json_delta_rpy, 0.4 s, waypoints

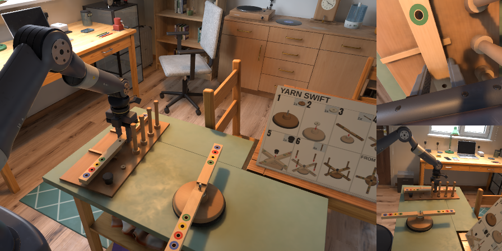R 636 72 31, 0 0 -100, 9 -100 0, 32. Base. Camera -12 -517 682, 74 35 -57, 45 -89 2

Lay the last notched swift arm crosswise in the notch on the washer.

{"arm": {"position": {"x": 0.5, "y": -0.3, "z": 24.1}, "rotation": {"roll": -0.3, "pitch": 0.0, "yaw": 0.0}, "grip": 0.00}, "base": {"forward": 0.3, "left": 0.3, "turn_left": 0.0}}
